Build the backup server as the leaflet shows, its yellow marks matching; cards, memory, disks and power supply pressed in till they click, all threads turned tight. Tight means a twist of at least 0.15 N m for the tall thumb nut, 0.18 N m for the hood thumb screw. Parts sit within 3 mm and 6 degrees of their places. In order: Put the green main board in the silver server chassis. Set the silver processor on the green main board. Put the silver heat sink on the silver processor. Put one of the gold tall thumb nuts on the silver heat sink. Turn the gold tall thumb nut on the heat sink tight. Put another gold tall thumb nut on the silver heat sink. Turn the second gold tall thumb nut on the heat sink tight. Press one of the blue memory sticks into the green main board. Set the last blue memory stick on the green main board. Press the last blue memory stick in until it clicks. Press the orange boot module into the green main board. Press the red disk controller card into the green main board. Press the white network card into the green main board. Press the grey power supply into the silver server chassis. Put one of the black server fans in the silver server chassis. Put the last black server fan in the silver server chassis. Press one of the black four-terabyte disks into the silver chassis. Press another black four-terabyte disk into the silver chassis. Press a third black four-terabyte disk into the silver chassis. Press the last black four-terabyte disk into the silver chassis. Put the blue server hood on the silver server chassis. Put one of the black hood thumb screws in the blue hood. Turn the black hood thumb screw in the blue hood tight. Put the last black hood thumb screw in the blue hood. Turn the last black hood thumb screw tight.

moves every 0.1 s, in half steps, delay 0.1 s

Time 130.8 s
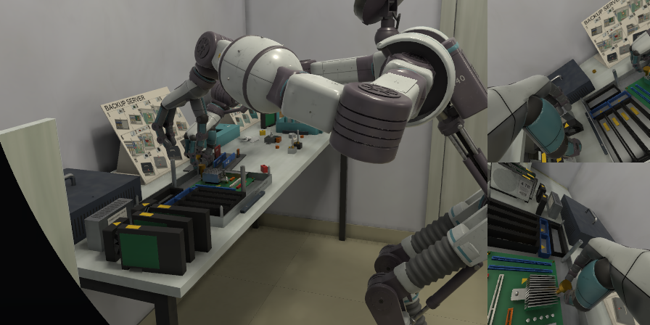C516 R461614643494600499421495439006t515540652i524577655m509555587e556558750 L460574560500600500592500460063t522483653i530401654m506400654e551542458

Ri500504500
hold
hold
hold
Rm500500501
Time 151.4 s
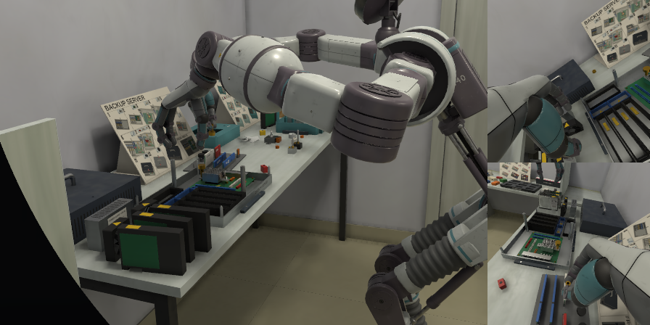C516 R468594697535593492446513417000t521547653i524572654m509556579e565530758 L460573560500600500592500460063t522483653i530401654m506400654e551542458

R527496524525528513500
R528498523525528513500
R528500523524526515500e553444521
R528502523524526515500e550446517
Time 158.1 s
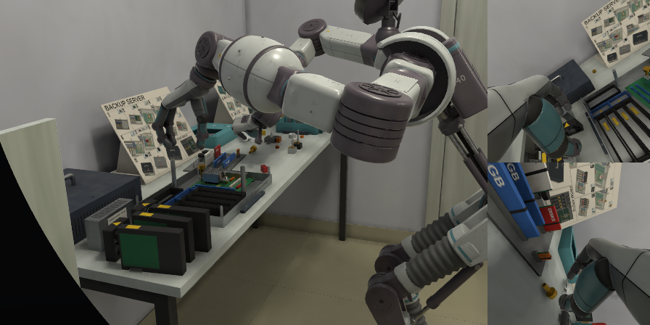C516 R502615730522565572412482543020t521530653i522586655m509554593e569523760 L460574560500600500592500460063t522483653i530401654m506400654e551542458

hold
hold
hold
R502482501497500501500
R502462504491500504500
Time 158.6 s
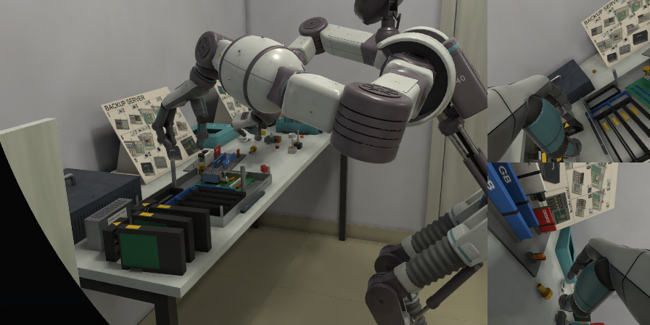C516 R502613730522565572412482543020t521530653i522586655m509554593e570521760 L460573560500600500592500460063t522483653i530401654m506400654e551542458

R504454509481500507500
R506460513474500512500e571482542
R508472517467498515500e587490550
R507478519464498515500
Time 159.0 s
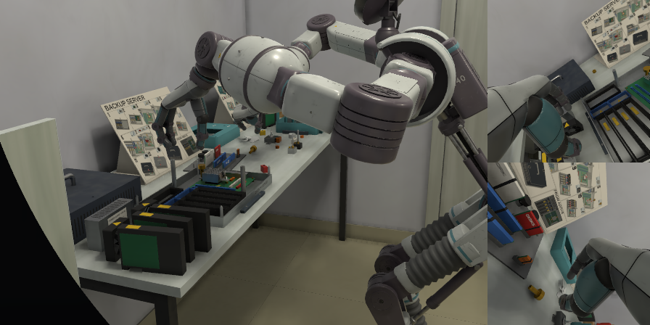C516 R502606731519574564413483545020t521530653i522586655m509554593e579518766 L460574560500600500592500460063t522483653i530401654m506400654e551542458

R509484520463500514500
R509490520463500514500
R508494521464498515500
R509496520464498515500e595520533
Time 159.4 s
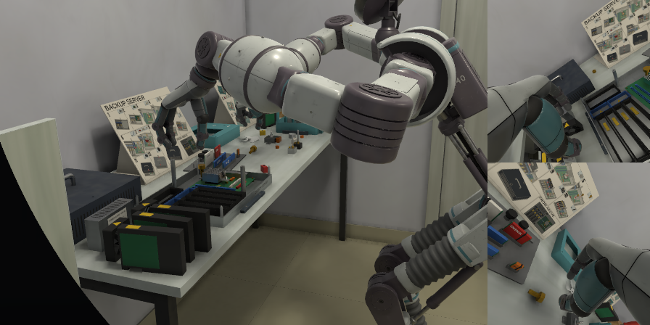C516 R504603733510590543414486549020t521530653i522586655m509554593e599520776 L460574560500600500592500460063t522483653i530401654m506400654e551542458

R511500521464498515500e597522530 Le500498500
R509500520463498517500e595530526
R509500520463500517500e594530523 Le500494500
R511508521463500514500e588532517
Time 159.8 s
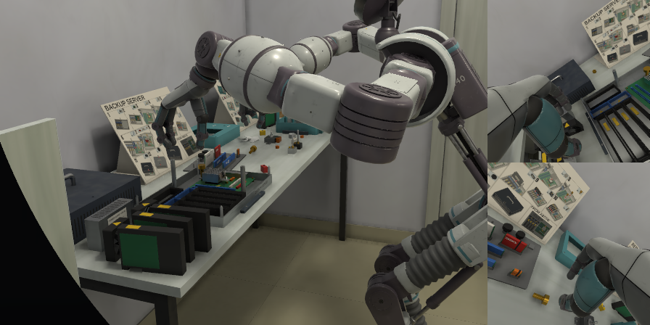C516 R505602736499598520415489551020t521530653i522586655m509554593e618525782 L460573560500600500592500460063t522483653i530401654m506400654e551541458

R511508521463498514500e590536514
R508504521463498517500e586532509
R511508521463498517500e584530505
R508510521463498517500
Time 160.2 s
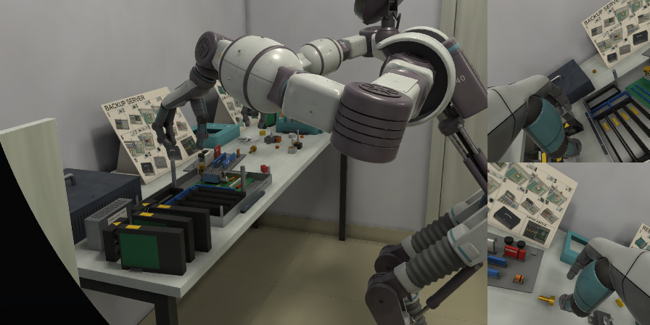C516 R506603739489599494415494553020t521530653i522586655m509554593e635531785 L460574560500600500592500460063t522483653i530401654m506400654e551542458

R508512521463500514500
R508512521463500514500
R509516520463498517500
R511520521463498517500
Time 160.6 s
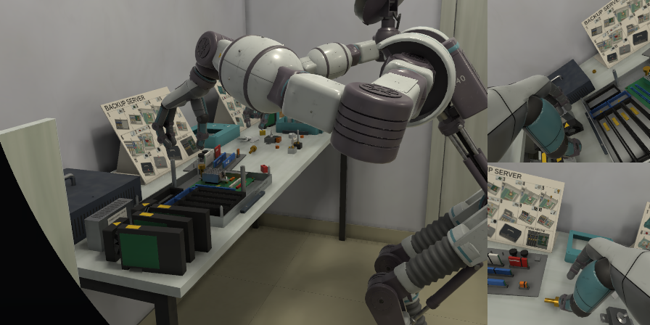C516 R507605742479593469415498553020t521530653i522586655m509554593e649536785 L460573560500600500592500460063t522483653i530401654m506400654e551542458

R511524521463500514500
R509530520465500514500
R505548515474500512500
R504562509484500507500e497510501
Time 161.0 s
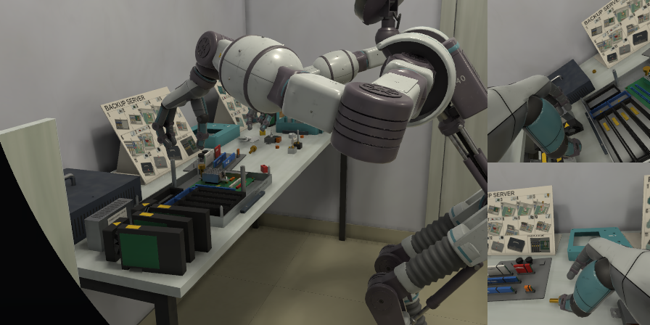C516 R509609745469579447415503553020t521530653i522586655m509554593e658541784 L460573560500600500592500460063t522483653i530401654m506400654e551542458

R502558504493500503500e487504501
R499544502
R500526500
hold
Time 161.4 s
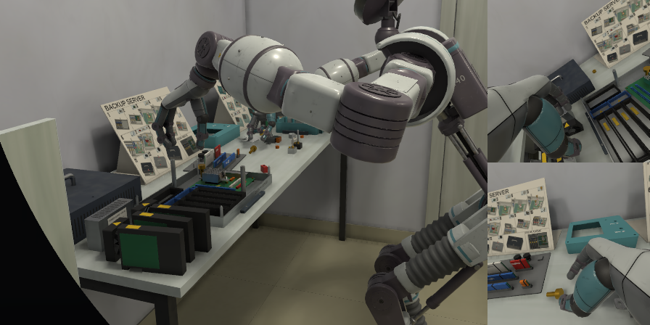C516 R509620746467574441415504552020t521530653i522586655m509554593e657542784 L460573560500600500592500460063t522483653i530401654m506400654e551542458

hold
hold
R496508491500502500500
R493518484
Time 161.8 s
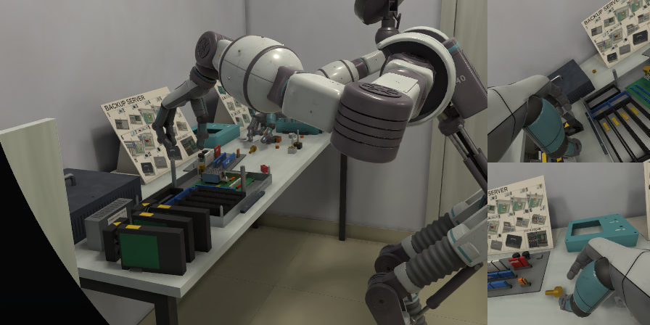C516 R509621746467574442415503553020t521530653i522586655m509554593e657543784 L460573560500600500592500460063t522483653i530401654m506400654e551542458

R491522480499502502500
R490520482499502502500
R493518484
R492514486
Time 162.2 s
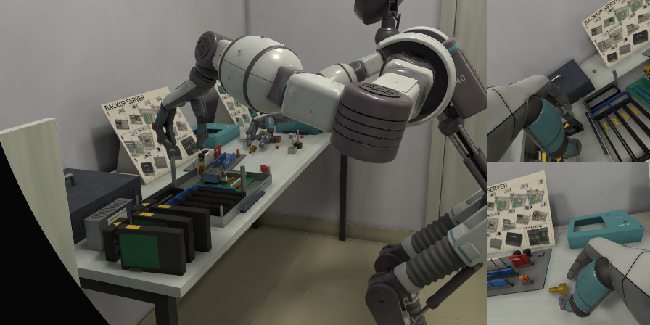C516 R507625742466574442416503554020t521530653i522586655m509554593e654545785 L460573560500600500592500460063t522483653i530401654m506400654e551542458

R493514489
R493514489
R496508495
hold
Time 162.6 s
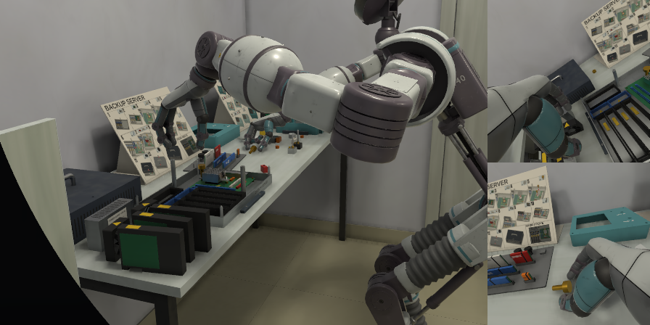C516 R506628739465573442416503554020t521530653i522586655m509554593e651546785 L460573560500600500592500460063t522483653i530401654m506400654e551542458

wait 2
R500502500
Rt500501500i500499500
Rt500505500i500496500
hold
Ri500495500
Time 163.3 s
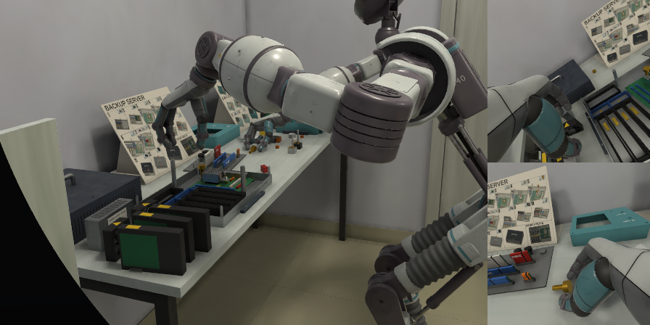C516 R506628739465573442416503554019t521531653i523585655m509554593e651547785 L460573560500600500592500460063t522483653i530401654m506400654e551542458

Rt500503500i501495500
Rt500503500i501495500
Ri501495500
Rt499503500i500495500
